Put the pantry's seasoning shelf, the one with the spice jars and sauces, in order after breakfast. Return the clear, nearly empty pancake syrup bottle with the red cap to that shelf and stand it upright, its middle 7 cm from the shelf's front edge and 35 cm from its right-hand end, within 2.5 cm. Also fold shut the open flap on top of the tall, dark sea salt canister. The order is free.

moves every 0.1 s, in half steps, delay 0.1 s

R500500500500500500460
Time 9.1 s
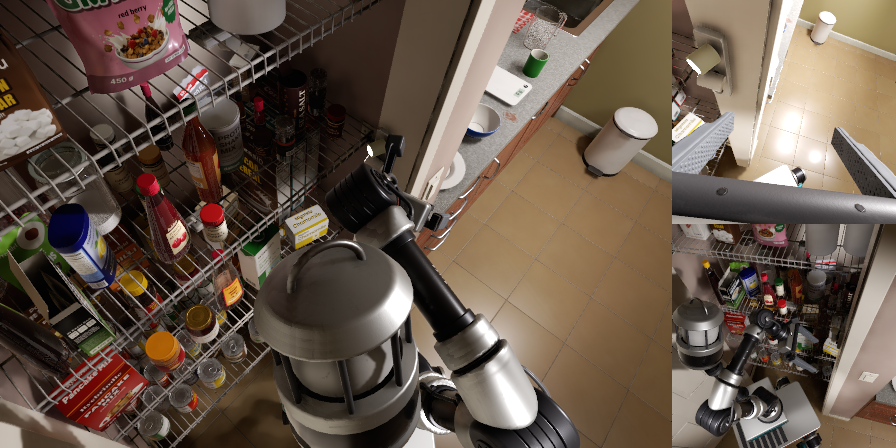C556 R548672376545573551583488445128e568647273

R493500505503498499460
R483500514504496497460
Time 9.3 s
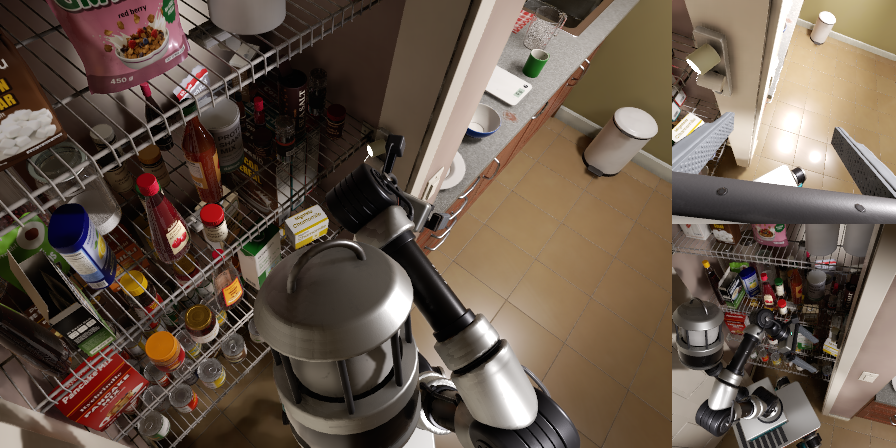C556 R548672376545573552583488445118e568647273

R464498528509490496460
R441496545515484494460
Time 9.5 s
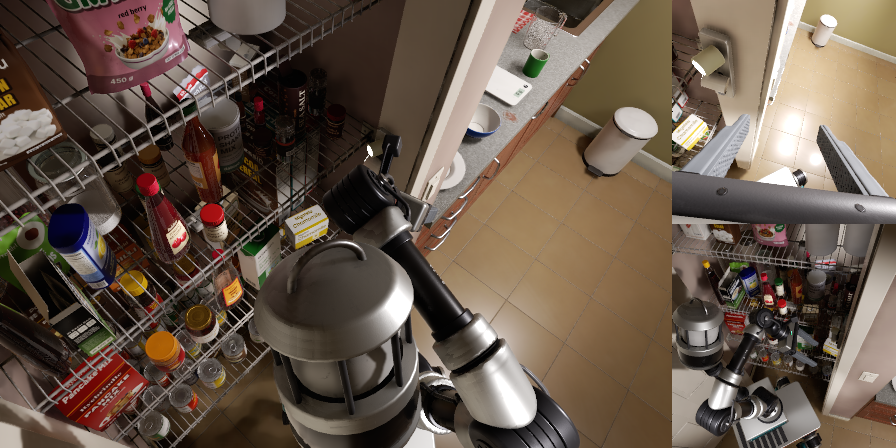C556 R546672378544571554584488447068e567646274

R418494562520478493460
R400494575524474493460
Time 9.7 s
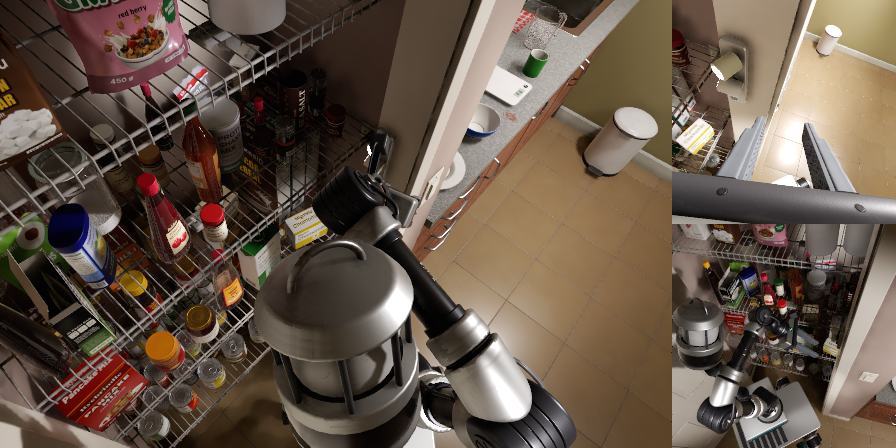C556 R540671383542567560587489451029e566645276

R389492585529472493471
R382492590532468495500
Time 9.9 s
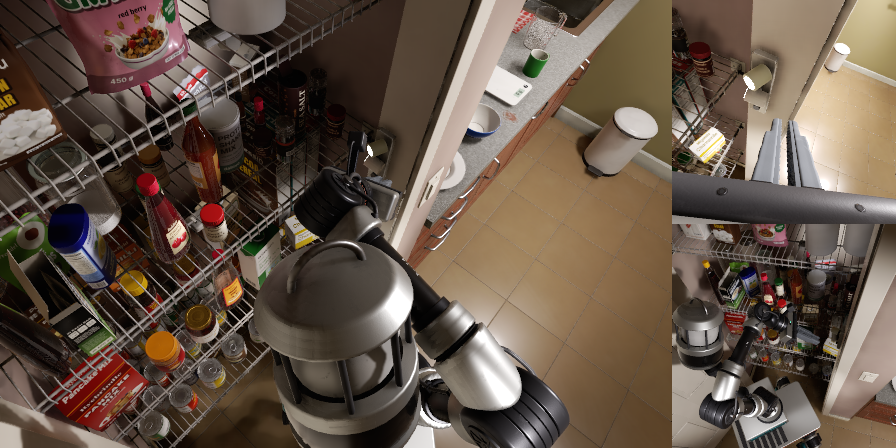C556 R530671390539561569590491457000e563644280

R381490592533466498500
R382490595532466499500
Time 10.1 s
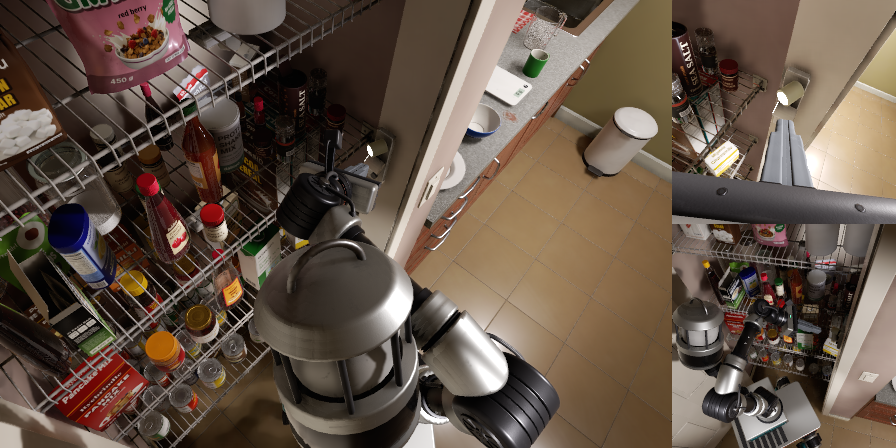C556 R523670396535556575593492463000e562643281

R387490598532466499500
R390492601533466502500
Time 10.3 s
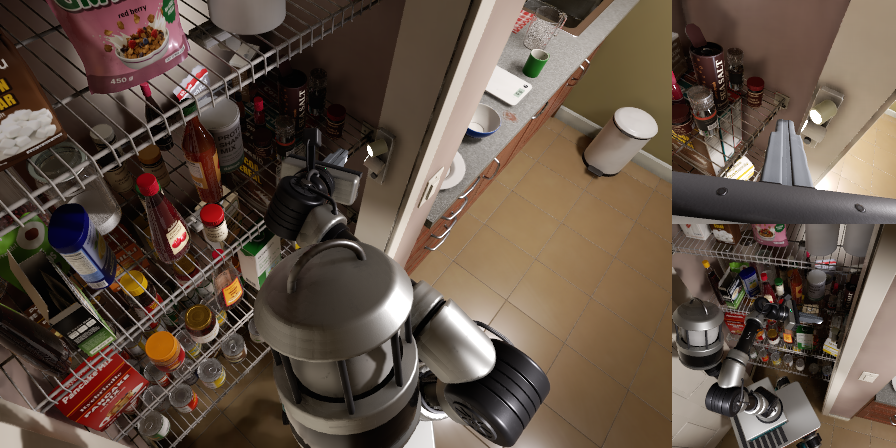C556 R513669404527548583596495471000e560642285

R393492603533464502500
R398490604533462502500
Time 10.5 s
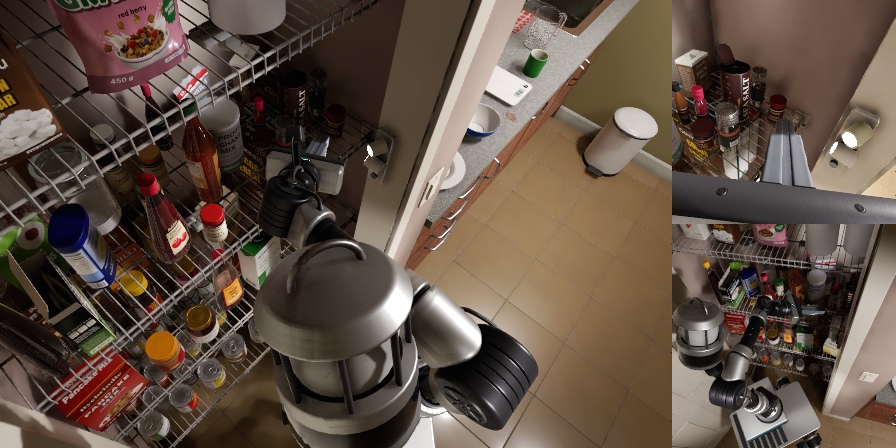C556 R504669413519540590598498480000e557640289

R405490598529464502500
R414490590527466501500
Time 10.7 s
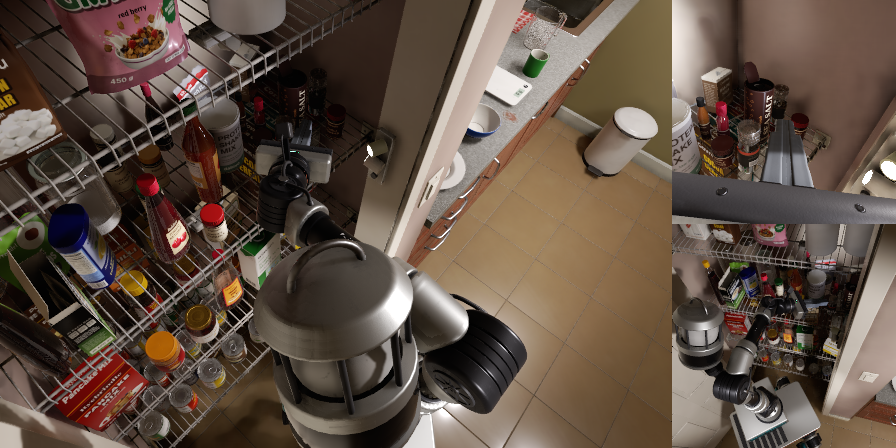C556 R495668422509532594600499491000e554640294

R433492573522474501500
R452494554516480500500
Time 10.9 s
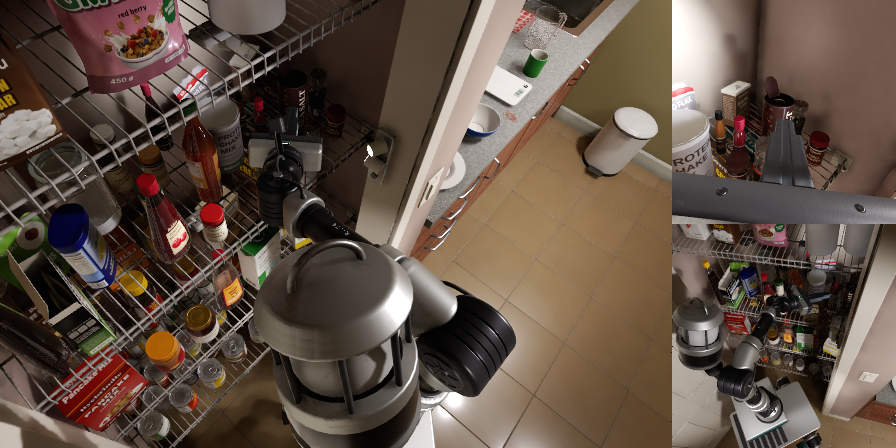C556 R488667429500525597600500500000e551639298

R472496530511488501500
hold
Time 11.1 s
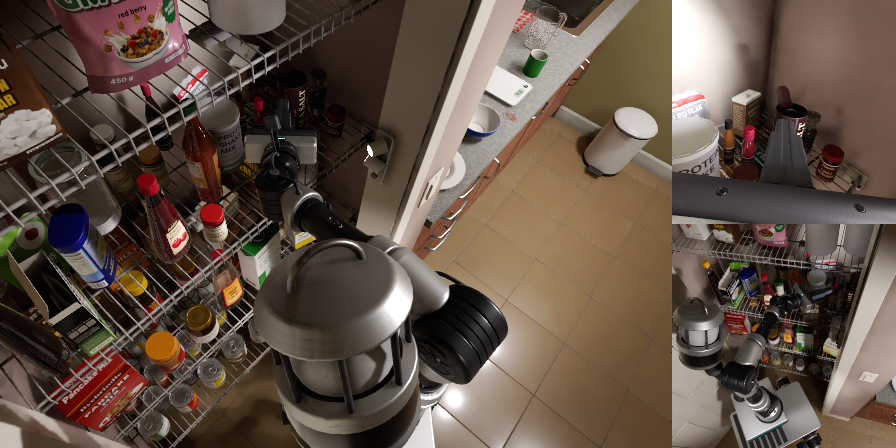C556 R483667434494520598600500506000e549639303

R497498505
hold
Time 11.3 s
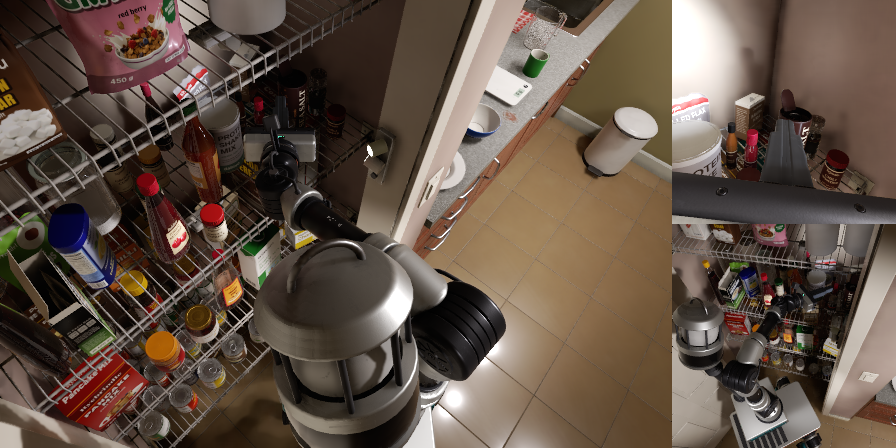C556 R483667434493519598600500507000e549639303

hold
hold
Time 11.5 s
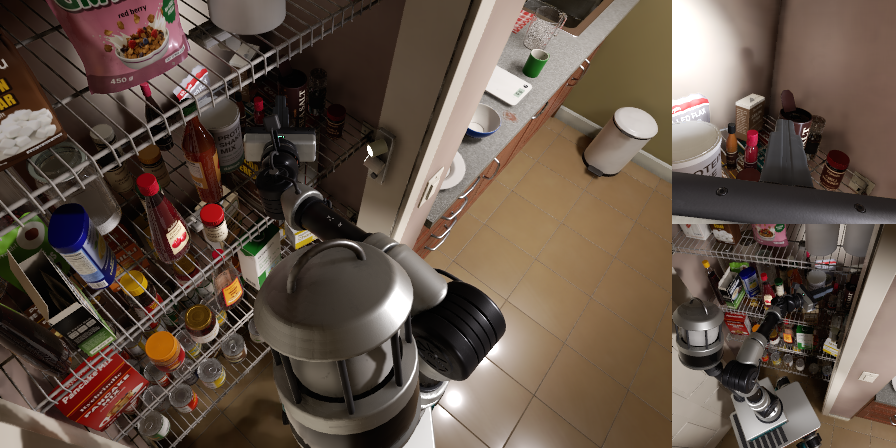C556 R483667435493519598600500507000e549639303

R497500510
R493502521
R485502544
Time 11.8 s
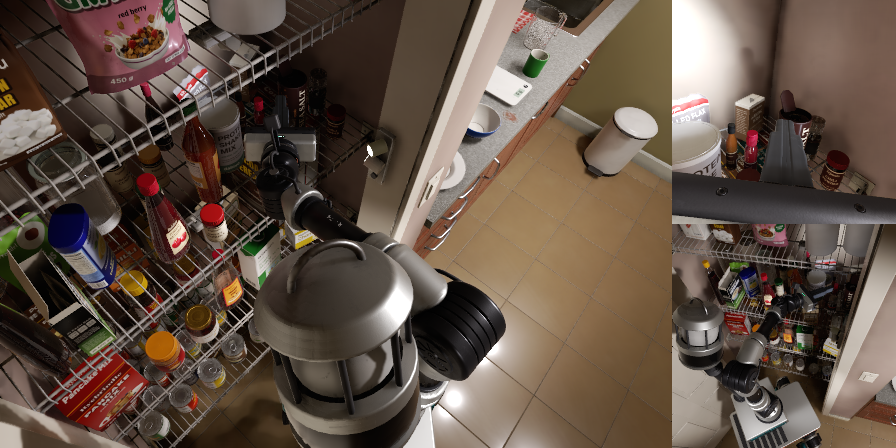C556 R483667435493519598600500507000e548639303

R476502564503500499500
R470502584
